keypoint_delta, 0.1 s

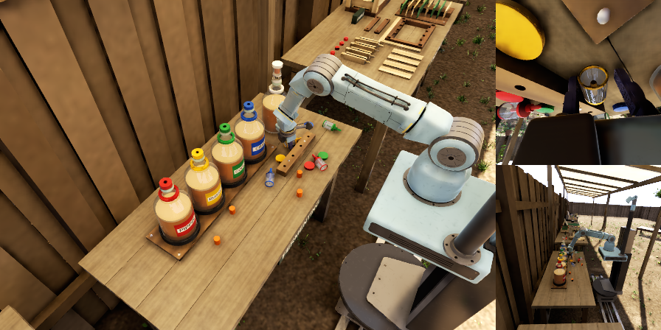R 156 1030 1051, 15 99 8, -45 0 89, 49. Base. Camera 1050, -2 74 67, 100 3 0

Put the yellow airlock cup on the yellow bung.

R500503502486500525511500475
